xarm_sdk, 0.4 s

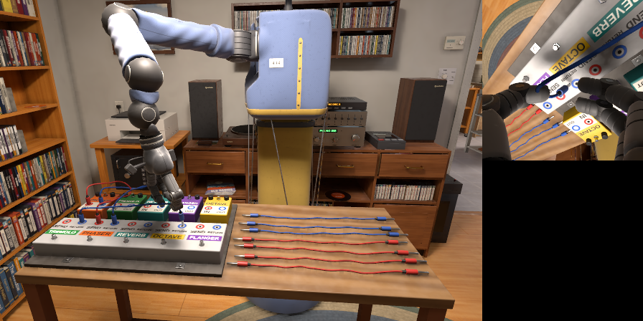R 840 -336 151, -1 17 -98, -72 -69 -11, 35, tips 0 -29 159, 15 28 160, -15 29 160. Base. Camera 1542 -35 537, -94 -13 -33, -13 99 -1
arm.set_servo_cartesian([839.9, -335.8, 151.0, -173.5, 7.6, -45.2])
arm.set_gripper_position(193)
arm.move_thumb(0.0, -28.6, 158.7)
arm.move_index(15.2, 28.5, 160.4)
arm.move_middle(-15.2, 28.6, 159.9)
base.move(0.0, 0.0, 0.0)

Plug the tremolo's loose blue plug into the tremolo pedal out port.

arm.set_servo_cartesian([841.1, -328.0, 151.5, -173.5, 7.6, -45.0])
arm.set_gripper_position(207)
arm.move_thumb(0.0, -31.0, 158.5)
arm.move_index(15.2, 28.6, 160.3)
arm.move_middle(-15.2, 28.8, 159.8)
base.move(0.1, 0.2, 0.0)
